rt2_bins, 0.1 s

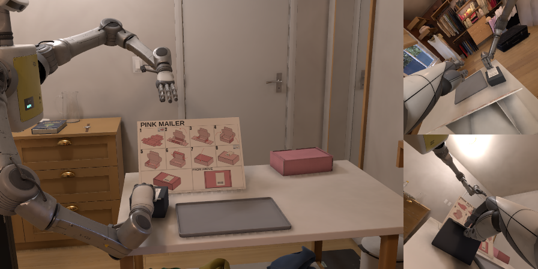R 529 -185 79, 6 86 -50, 4 50 87, 3, tips 17 41 135, 25 60 135, 6 60 136, -12 57 132. L 582 183 325, 3 -17 -98, -17 97 -17, 40, tips 30 -104 102, 29 -155 105, 5 -166 110, -19 -156 105. Base. Camera 700 -1487 633, 2 97 -25, 100 -2 -2

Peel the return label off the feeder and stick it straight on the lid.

0 128 128 128 128 128 128 255 129 133 126 127 125 127 128 127 127 128 127 128 128 128 128 128 128 128 157 128 128 128 128 128 128 128 128 128 128 128 128 128 128 128
